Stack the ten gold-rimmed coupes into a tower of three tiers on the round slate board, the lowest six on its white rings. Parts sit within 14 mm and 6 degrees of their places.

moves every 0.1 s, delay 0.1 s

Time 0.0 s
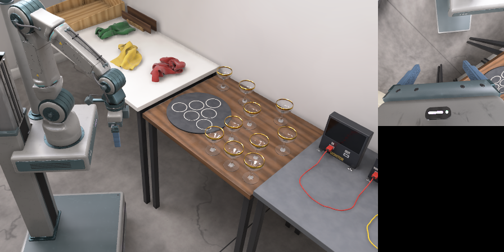C541 R441741508499600500492500600110e372643545

hold
B499500497
B498500489
B496500477
B494500464
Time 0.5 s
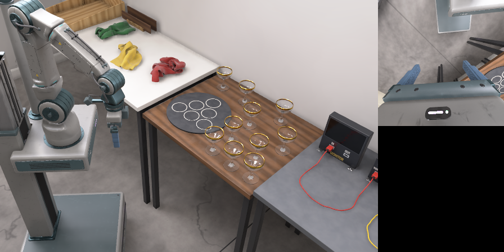C541 R440741507499600500494500600110e372643544

R500500499 B491500453
B489501444
B488501436
B487501429
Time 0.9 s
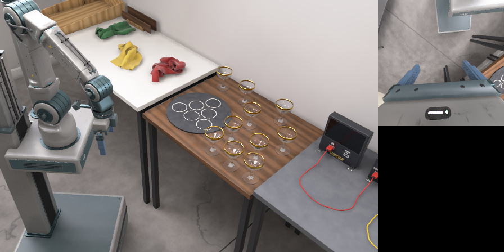C541 R430741496499600500507500600110e368643543

R499500500 B485501423
B484501418
B484501415
B484501413
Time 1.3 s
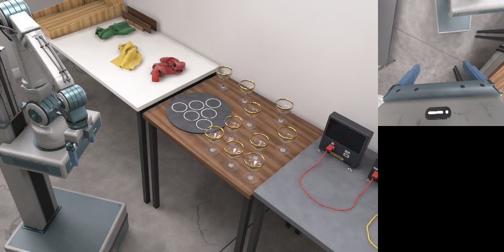C541 R412741483499600500528500596110e361643542

B484501414
B484501416
B485501421
B486501426
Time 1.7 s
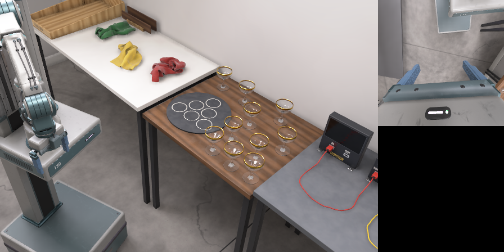C541 R389741473499600501550500587110e354643542

B487501434
B489501443
B491501453
R501500500 B493501463
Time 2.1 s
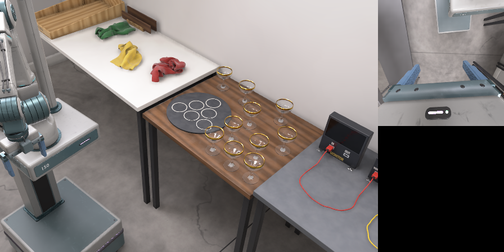C541 R370741469500600501565500576110e348643543

B495500474
B497500486
R501500500 B502500497
B511500503
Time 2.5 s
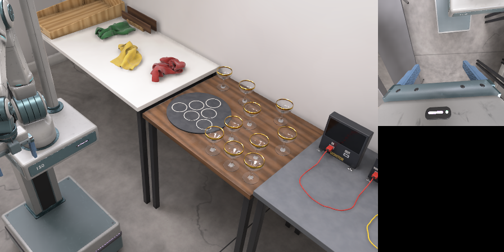C541 R363741468500600501570500572110e345643544

B524501507
B538501510
B550501511
B558501511
